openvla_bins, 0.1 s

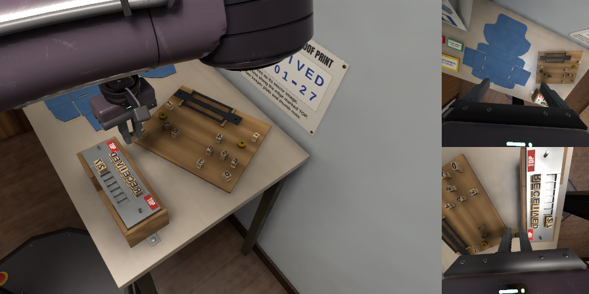R -189 -26 648, -8 60 80, -77 47 -43, 15. L -245 -461 628, -9 61 79, 82 50 -29, 110. Base. Camera 635, 8 -60 -79

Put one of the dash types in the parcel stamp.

119 140 118 127 129 129 0 128 128 128 128 128 128 255 128 128 128
